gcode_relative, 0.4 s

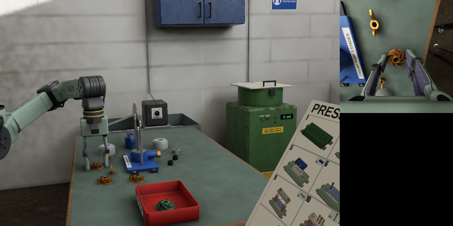R 556 -18 19, 0 0 -100, -100 -4 0, 44. Base. Camera 582 -1113 370, 19 96 -18, 98 -20 -3

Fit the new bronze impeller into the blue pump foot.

G91 G1 X-0.1 Y0.1 Z73.0 A0.0 B0.0 C0.0 S34.9
